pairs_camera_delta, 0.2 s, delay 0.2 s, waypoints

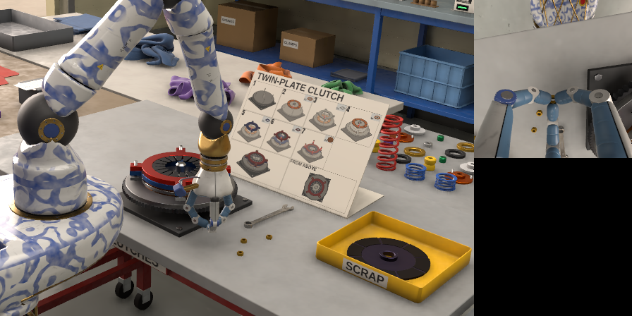R -60 156 1683, -6 92 38, -18 -38 91, 8, tips 0 -12 131, 11 6 131, -11 6 131. Base. Camera 822, 6 -93 -37

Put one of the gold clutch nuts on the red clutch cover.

position x=-21 y=-44 z=+9 rotation rx=+1.1 ry=-18.1 rz=-7.3 grip=-8 thumb thumb_x=+0 thumb_y=+4 thumb_z=-2 index index_x=-7 index_y=-4 index_z=-4 middle middle_x=+7 middle_y=-4 middle_z=-4 | base forward=+0 left=+0 turn_left=+0.0
